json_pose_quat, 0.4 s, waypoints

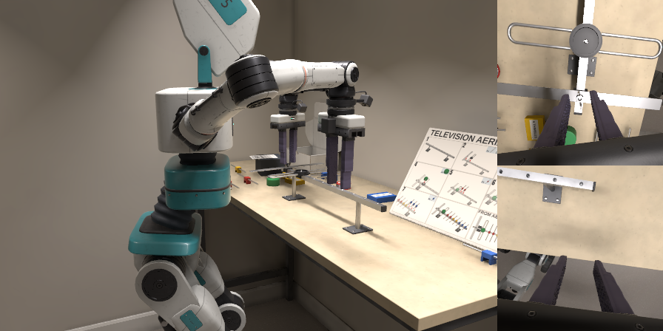R 399 -299 181, 0 0 -100, 35 -94 0, 46. L 350 221 132, 0 0 -100, -82 -57 0, 34. Base. Camera 119 -1351 452, 5 98 -21, 100 -6 -1
{"right": {"position": [0.399, -0.299, 0.181], "rotation": [0.001, -0.984, -0.178, 0.001], "gripper": 0.046}, "left": {"position": [0.350, 0.221, 0.132], "rotation": [0.000, -0.887, 0.461, -0.002], "gripper": 0.034}, "base": [0.000, 0.000, 0.000]}

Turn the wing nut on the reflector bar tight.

{"right": {"position": [0.400, -0.300, 0.181]}, "left": {"position": [0.342, 0.187, 0.131], "rotation": [0.001, -0.902, 0.433, -0.001]}}
